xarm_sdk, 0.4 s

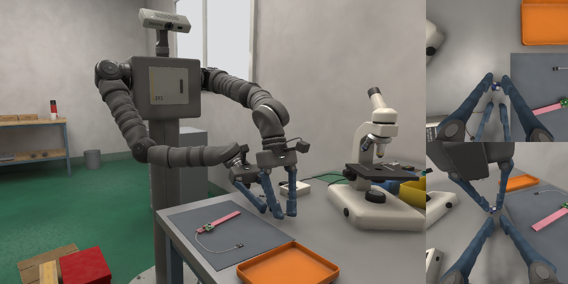R 707 70 839, 92 -10 -38, -11 -99 0, 13. L 775 71 848, 32 -4 -95, -11 -99 0, 21. Camera 1241 -382 1150, -87 46 -19, 47 88 0
right.set_servo_cartesian([706.7, 69.6, 838.6, -179.9, -67.8, -6.2])
right.set_gripper_position(91)
left.set_servo_cartesian([774.9, 70.8, 848.5, -179.9, -19.1, -6.6])
left.set_gripper_position(146)

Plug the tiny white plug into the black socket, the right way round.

right.set_servo_cartesian([707.7, 73.2, 846.2, -180.3, -67.3, -5.8])
right.set_gripper_position(94)
left.set_servo_cartesian([775.3, 70.8, 848.1, -179.9, -19.0, -6.6])
left.set_gripper_position(85)
